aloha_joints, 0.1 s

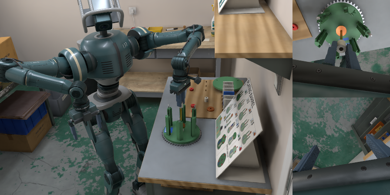R joints -23 112 17 134 -80 70 -130, 314 -309 170, 0 0 -100, 0 100 0, 110. L joints 103 33 -103 99 100 -83 78, 461 123 188, 0 0 -100, 25 -97 0, 21. Torso joints 446. Base. Camera 1310 -680 905, -71 50 -50, 62 78 -8
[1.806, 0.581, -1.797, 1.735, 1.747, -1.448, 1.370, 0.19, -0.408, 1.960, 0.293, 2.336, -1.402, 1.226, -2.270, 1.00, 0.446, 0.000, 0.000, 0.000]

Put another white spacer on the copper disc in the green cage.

[1.782, 0.580, -1.807, 1.736, 1.724, -1.427, 1.373, 0.00, -0.410, 1.962, 0.295, 2.335, -1.401, 1.225, -2.270, 1.00, 0.446, 0.000, 0.000, 0.000]
